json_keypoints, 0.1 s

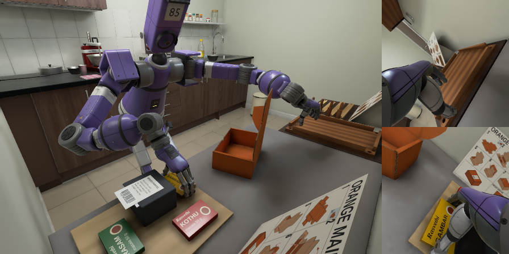R 521 -191 783, -2 -1 -100, 98 20 -2, 96, tips 15 -17 121, 21 108 123, 4 109 124, -12 110 120. L 638 481 871, -9 36 -93, -34 -89 -31, 63, tips 15 -8 124, 21 -86 126, 4 -86 125, -12 -86 122. Base. Camera 959 -481 1238, -71 56 -43, 62 78 0
{"right": {"points": [523.8, -189.7, 902.6, 464.4, -202.6, 784.0, 578.0, -179.1, 781.3], "thumb": [14.9, -17.3, 120.6], "index": [20.9, 108.5, 123.0], "middle": [4.0, 108.7, 124.4], "ring": [-12.4, 110.2, 119.9]}, "left": {"points": [648.3, 438.1, 982.1, 624.1, 444.7, 857.7, 652.0, 518.0, 883.5], "thumb": [15.0, -8.1, 124.5], "index": [21.3, -85.6, 125.8], "middle": [3.8, -85.6, 124.9], "ring": [-12.2, -86.3, 122.0]}, "base": [0.0, 0.0, 0.000]}

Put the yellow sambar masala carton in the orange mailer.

{"right": {"points": [523.8, -189.8, 902.6, 465.0, -202.6, 784.0, 577.3, -179.3, 781.3], "thumb": [14.9, -18.3, 120.6], "index": [20.9, 109.5, 122.0], "middle": [4.0, 102.7, 125.4], "ring": [-12.4, 105.2, 121.9]}, "left": {"points": [648.3, 438.1, 982.1, 624.1, 444.5, 857.6, 652.1, 518.1, 883.6], "thumb": [15.1, -8.1, 124.5], "index": [21.4, -86.3, 125.9], "middle": [3.8, -85.8, 125.0], "ring": [-12.2, -86.4, 122.1]}, "base": [0.0, 0.1, 0.000]}
